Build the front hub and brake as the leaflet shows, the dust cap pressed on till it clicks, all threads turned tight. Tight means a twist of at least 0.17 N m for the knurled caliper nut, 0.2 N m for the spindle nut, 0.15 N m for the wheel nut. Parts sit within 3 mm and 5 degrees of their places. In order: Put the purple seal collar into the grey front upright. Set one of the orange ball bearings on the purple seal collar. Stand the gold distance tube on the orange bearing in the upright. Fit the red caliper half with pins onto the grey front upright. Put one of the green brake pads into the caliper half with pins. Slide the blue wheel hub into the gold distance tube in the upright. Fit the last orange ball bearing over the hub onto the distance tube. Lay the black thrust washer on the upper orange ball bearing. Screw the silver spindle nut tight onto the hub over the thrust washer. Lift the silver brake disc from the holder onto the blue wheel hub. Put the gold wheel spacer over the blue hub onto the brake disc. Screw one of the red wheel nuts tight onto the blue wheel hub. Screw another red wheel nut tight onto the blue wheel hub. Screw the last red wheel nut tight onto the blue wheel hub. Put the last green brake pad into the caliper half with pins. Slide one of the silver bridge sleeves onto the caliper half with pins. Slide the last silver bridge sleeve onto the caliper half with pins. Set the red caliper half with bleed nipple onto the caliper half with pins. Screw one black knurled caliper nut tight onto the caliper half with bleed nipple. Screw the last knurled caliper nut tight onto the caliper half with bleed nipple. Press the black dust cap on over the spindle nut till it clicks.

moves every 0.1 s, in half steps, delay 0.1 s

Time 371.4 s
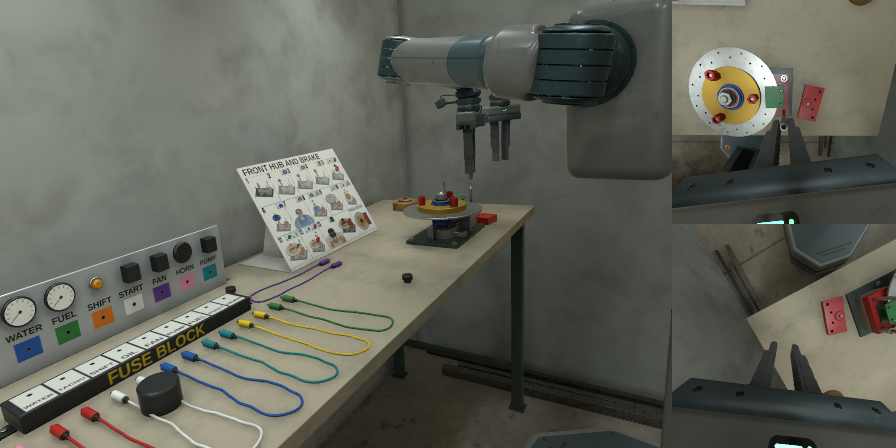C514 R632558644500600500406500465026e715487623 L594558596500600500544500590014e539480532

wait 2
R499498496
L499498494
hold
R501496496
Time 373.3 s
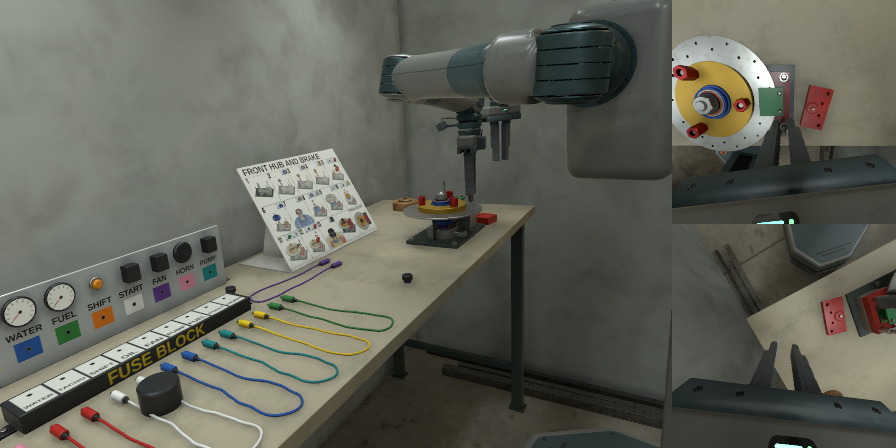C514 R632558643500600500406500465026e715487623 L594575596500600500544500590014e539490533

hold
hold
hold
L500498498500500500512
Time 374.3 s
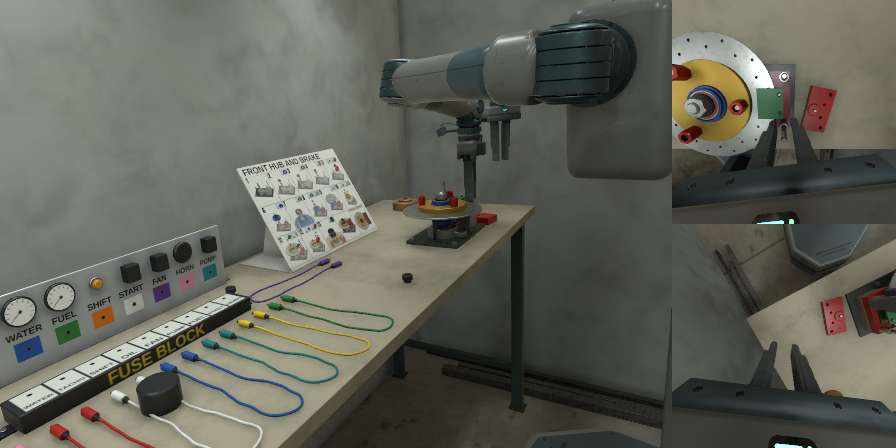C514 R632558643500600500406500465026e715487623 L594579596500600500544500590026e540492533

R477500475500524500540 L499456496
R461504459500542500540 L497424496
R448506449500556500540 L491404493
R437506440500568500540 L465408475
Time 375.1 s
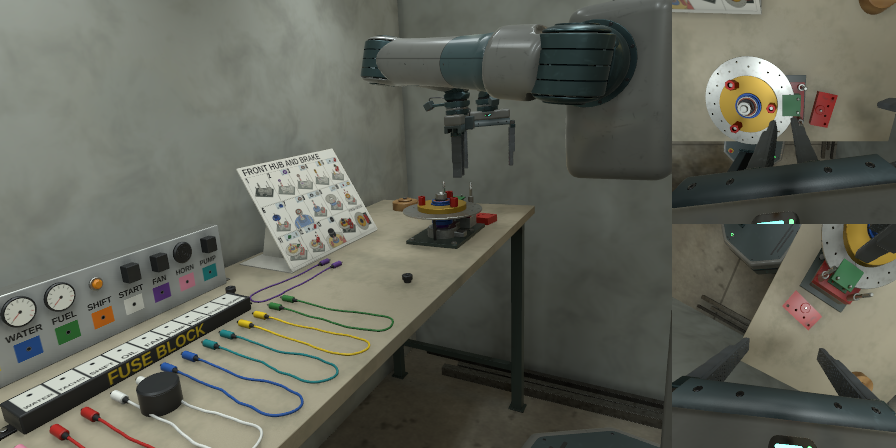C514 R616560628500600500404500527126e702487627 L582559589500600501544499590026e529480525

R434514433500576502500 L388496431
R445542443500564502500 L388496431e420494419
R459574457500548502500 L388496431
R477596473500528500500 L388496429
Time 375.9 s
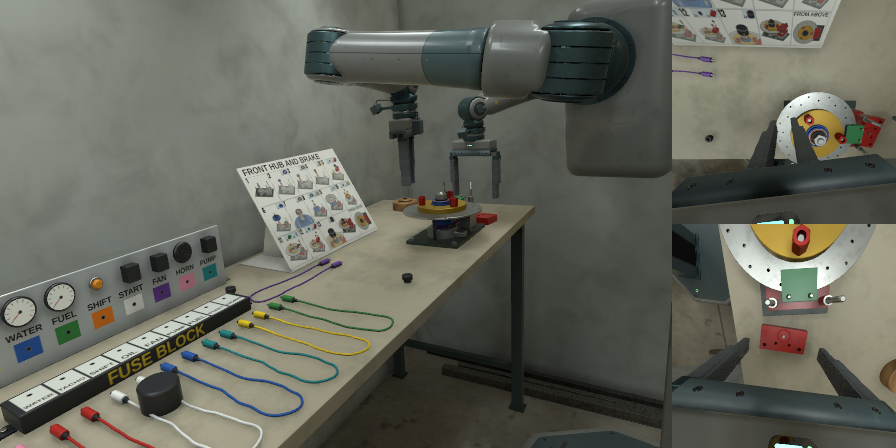C514 R603581615501600500430501571126e683493631 L544558567500600501544499590026e500478494

Re496508499 L442496462
R500500498 L467496478
hold
hold
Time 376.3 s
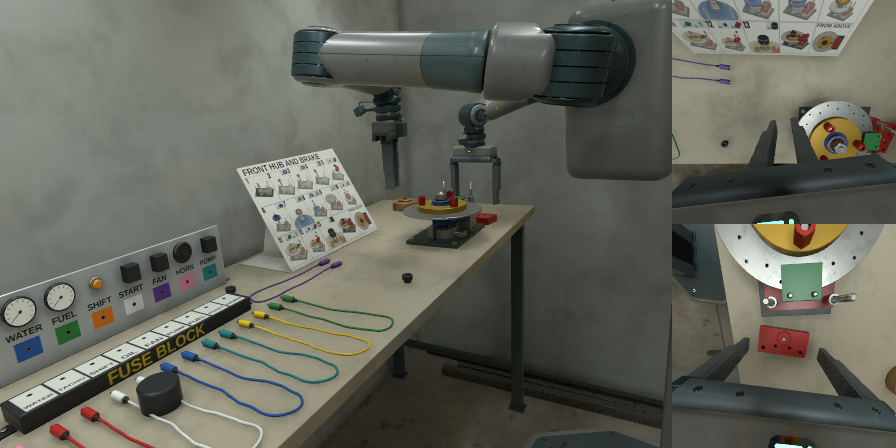C514 R603585615500600500430500571126e683495631 L532558559500600501544499590026e495478484

hold
hold
hold
R502512496
R504530497
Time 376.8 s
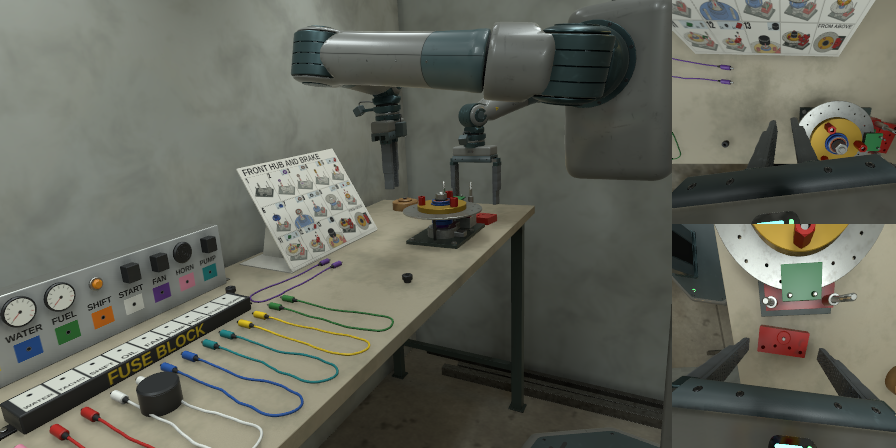C514 R603585615500600500430500571126e683495631 L532558559500600500544500590026e495478483

R504550499
R502560498
R500558498
R500546498
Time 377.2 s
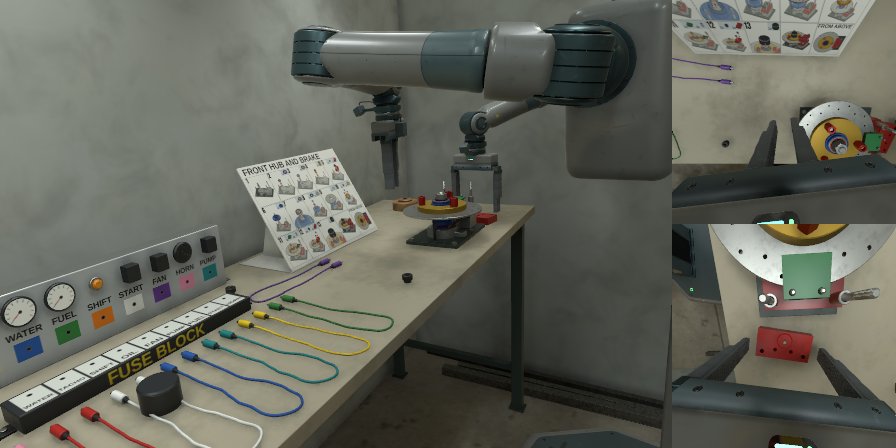C514 R603593615500600500430500571126e682499631 L532558559500600500544500590026e495478483

R500526498
hold
hold
R500498498
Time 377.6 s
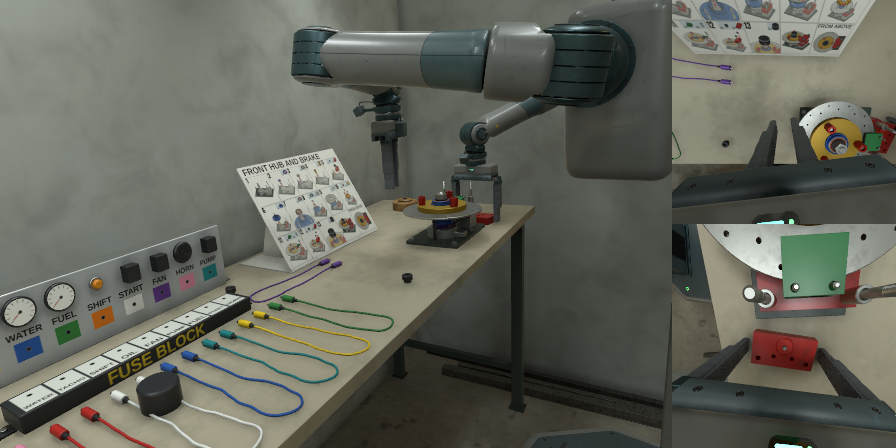C514 R603599615500600500430500571126e681502631 L532558559500600500544500590026e495478483

hold
R500498498500502500460
R500498498500502500460
R500498498500500500460
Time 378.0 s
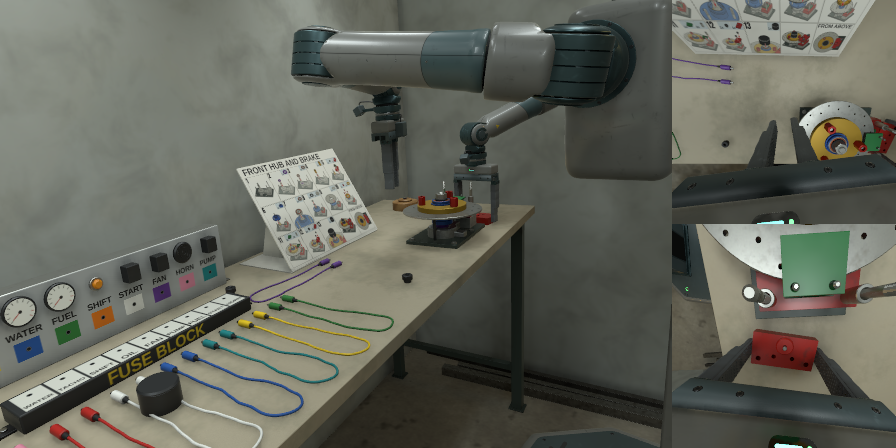C514 R603600615500600500430500572107e682503631 L532558559500600500544500590026e495478483

R500498498500500500490
R500494498500500500490
R500478498500500500490
R500458498
R499426496e506460503
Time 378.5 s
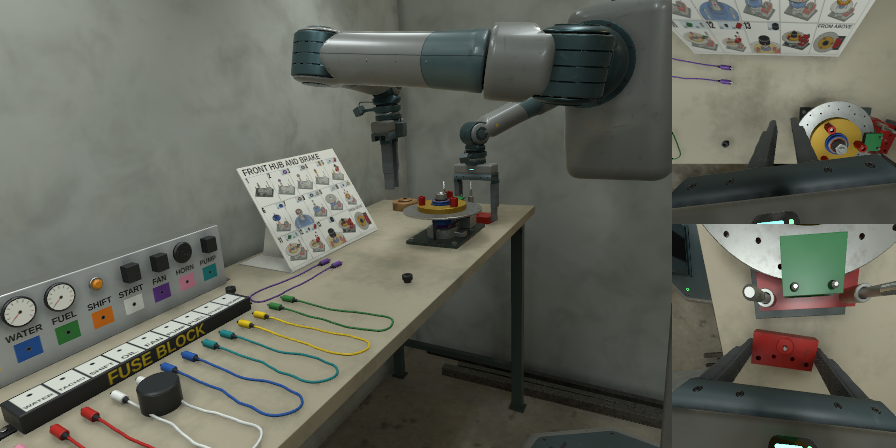C514 R603598615500600500430500572108e682502631 L532558560500600500544500590026e495478483

R499400494 Le501502504
R497380494e510446501
R495370493500498500500e508446497
R491374489500496500500e498450498
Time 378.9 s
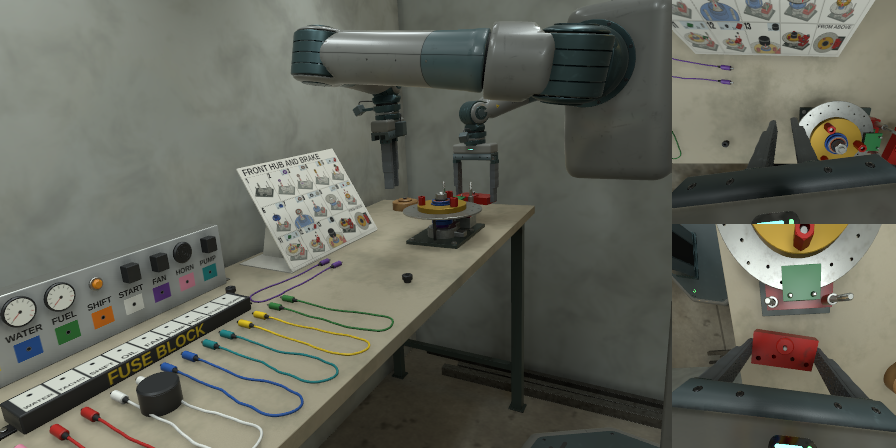C514 R603581615500600500430500572108e684494631 L532557560500600500544500590026e495478483

R480378483502494500500e484446498
R456400464502488500500e452452500
R432434445500482500500e421468502
R418470433500478500500e395482499
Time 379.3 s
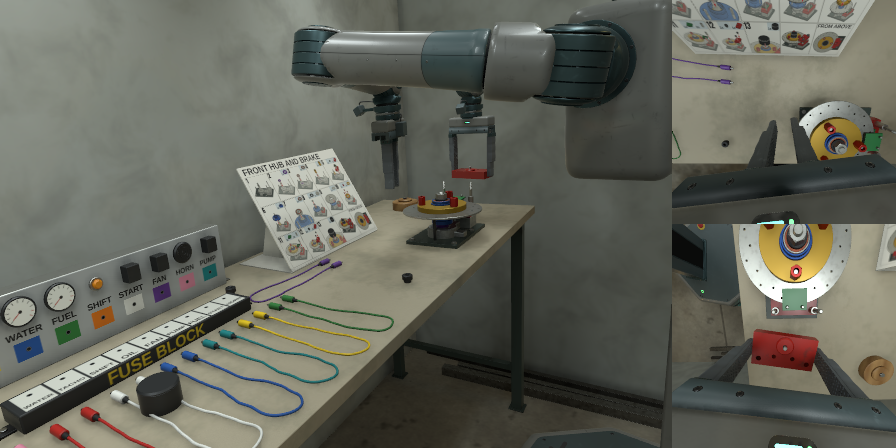C514 R598562611499600500427499568108e682485630 L532558559500600500544500590026e495478483

R416488433500476500500e394490497
R432502445500480500500e414498495
R453506460500486502500
R477508477
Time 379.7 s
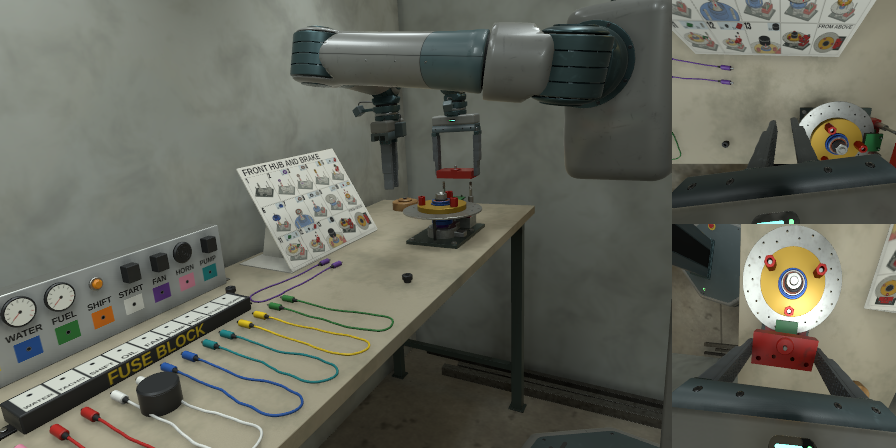C514 R584560601500600500418500558108e665482630 L532558559500600500544500590026e495478483

hold
hold
hold
hold
R500504498
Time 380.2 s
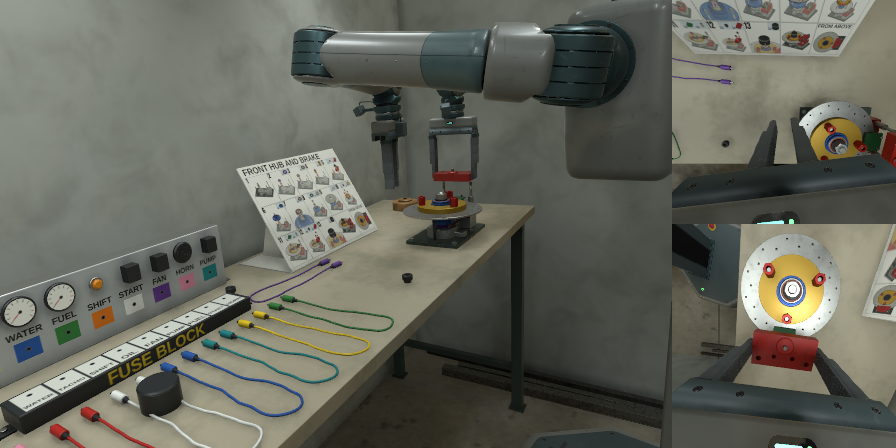C514 R583562599499600500417499556108e661483629 L532558559500600500544500590026e495478483

R502510498500500498500
R502516498
R502516498
R500520498
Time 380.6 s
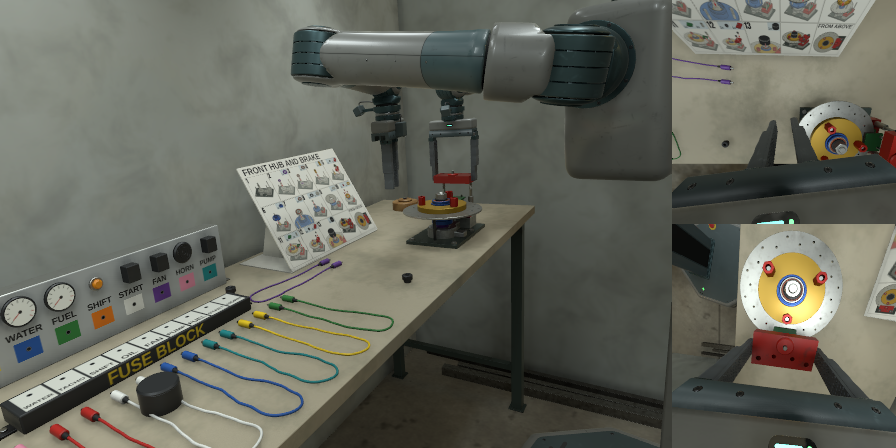C514 R583564599500600500417500556108e661484630 L532558559500600500544500590026e495478483

R500524498
R501526496
R500522498
R500514498
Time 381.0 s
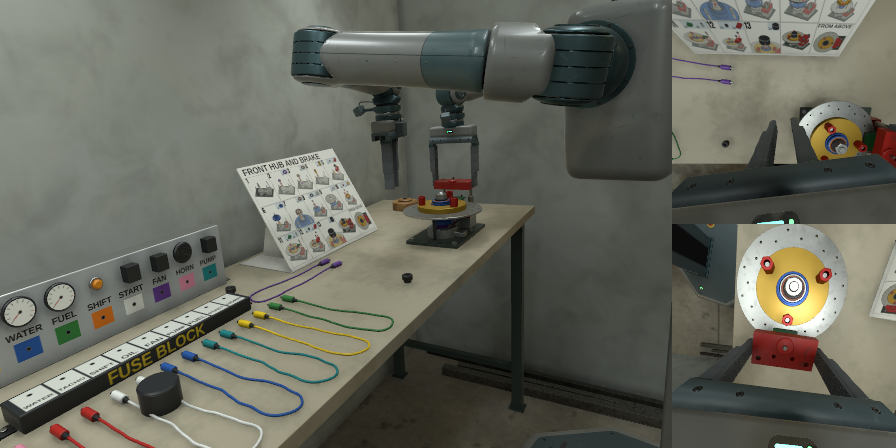C514 R583568599500600500417500556108e661487630 L532558559500600500544500590026e495478483

hold
hold
hold
R500506498
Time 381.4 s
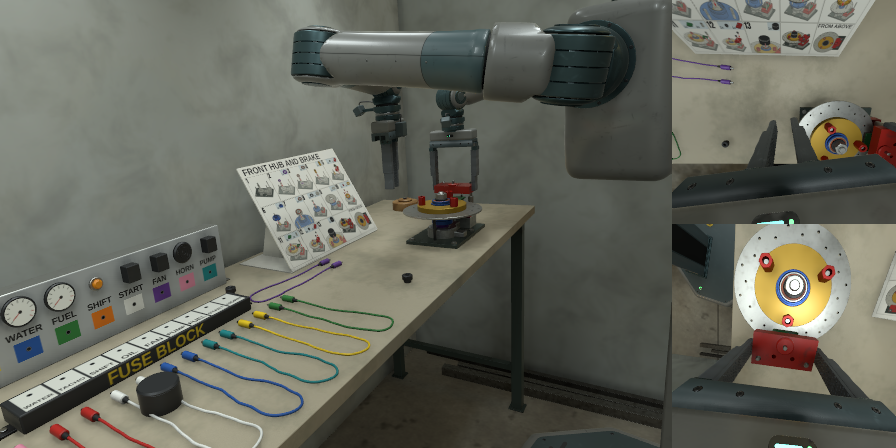C514 R583571599500600500417500556108e660488630 L532558559500600500544500590026e495478483

R500516498
R500520498
R500516498
hold
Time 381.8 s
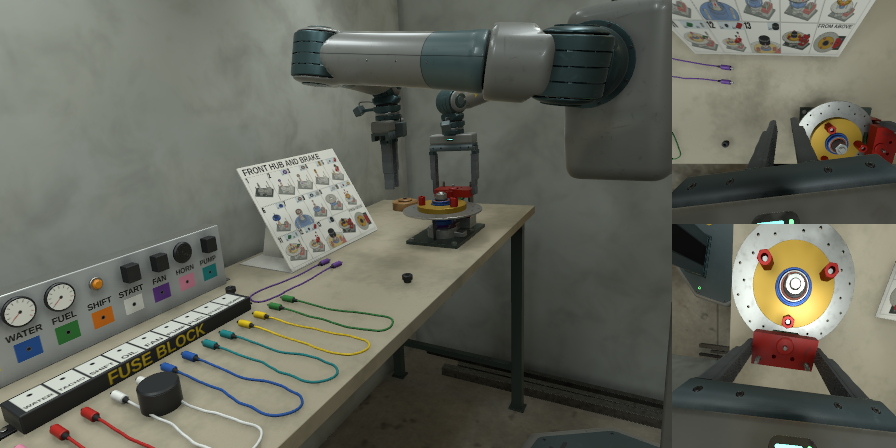C514 R583574599500600500417500556108e660490630 L532558559500600500544500590026e495478483

R500500498
hold
hold
R500498498500500500510
hold
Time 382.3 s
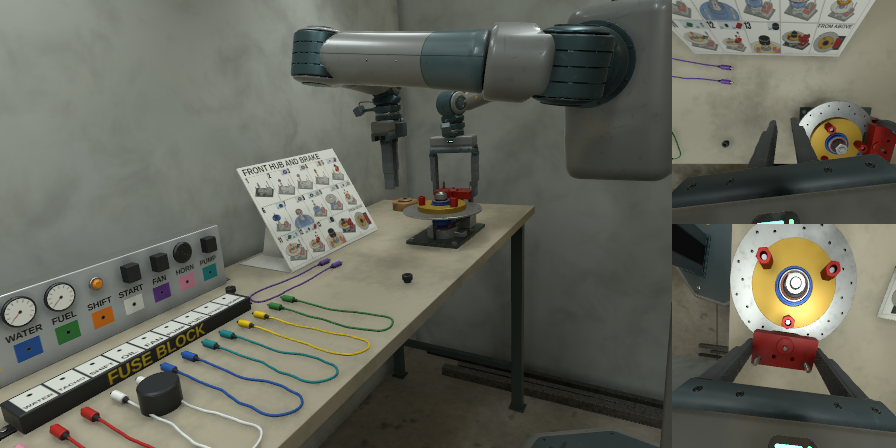C514 R583575599500600500417500556108e660490630 L532558559500600500544500590026e495478483

hold
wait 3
R501480496 L483500488500500500516
R502458498e500472498 L463502475
R508428499 L433504459500502500500
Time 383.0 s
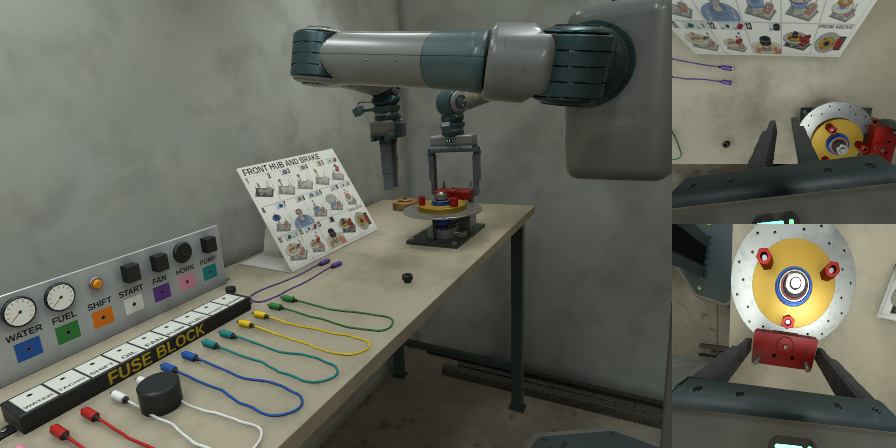C514 R583574599500600500417500556118e660490630 L531558559500600500544500590028e494478483

R522414503 L410504444500504500500e471508430
R553426513 L393504436500504500500e468510417
R588452523 L387504433500504500500e471510414
R613478530500500500500 L386506433500506502500e475514414
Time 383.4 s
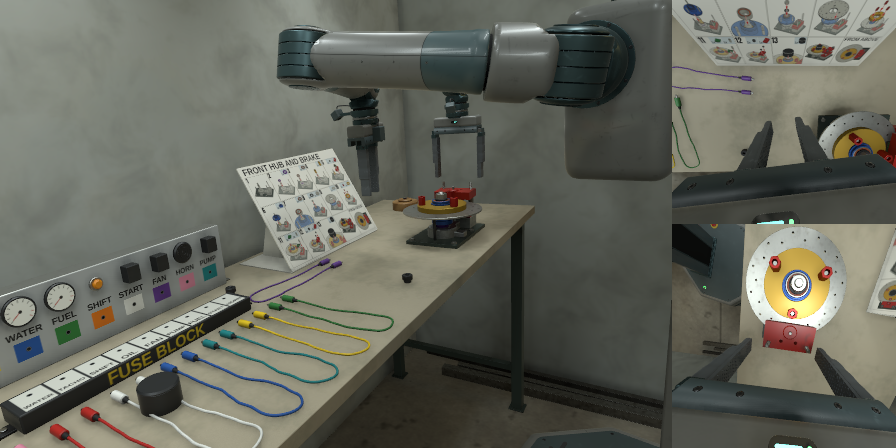C514 R588560600500600500417500556118e665482630 L514559549500600500546500589042e489480471

R622490536 L386506433500506502500e479514415
R624494536 L384506433e484514423
R623496534 L382508431500504500500e487514428
R623496534 L382508431500504500500
